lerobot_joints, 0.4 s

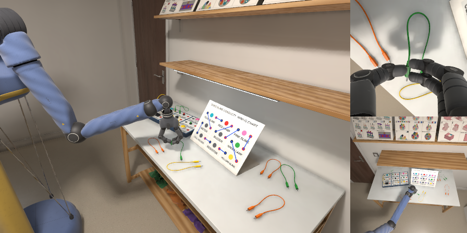R joints 6 16 66 96 5 -105 6, 350 -913 73, 7 -12 -99, 21 -97 13, 2, tips 0 -14 159, 15 9 160, -15 10 160. Torso joints 890. Base. Camera -560 -1192 691, 87 25 -42, 28 -96 1
{"j1.pos": 6.3, "j2.pos": 15.9, "j3.pos": 65.9, "j4.pos": 96.1, "j5.pos": 5.5, "j6.pos": -104.9, "j7.pos": 5.8, "grip.pos": 1, "thumb_x.pos": 0.0, "thumb_y.pos": -14.4, "thumb_z.pos": 158.8, "index_x.pos": 15.2, "index_y.pos": 9.3, "index_z.pos": 160.3, "middle_x.pos": -15.2, "middle_y.pos": 10.4, "middle_z.pos": 160.4, "t1.pos": 890.5, "forward.pos": 0.0, "left.pos": 0.0, "turn_left.pos": 0.0}

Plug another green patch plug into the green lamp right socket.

{"j1.pos": 6.1, "j2.pos": 15.6, "j3.pos": 54.0, "j4.pos": 100.3, "j5.pos": 15.8, "j6.pos": -95.1, "j7.pos": 25.4, "grip.pos": 0, "thumb_x.pos": 0.0, "thumb_y.pos": -9.4, "thumb_z.pos": 155.7, "index_x.pos": 15.2, "index_y.pos": 5.4, "index_z.pos": 158.4, "middle_x.pos": -15.2, "middle_y.pos": 5.7, "middle_z.pos": 158.0, "t1.pos": 890.4, "forward.pos": -0.1, "left.pos": 0.0, "turn_left.pos": 0.0}
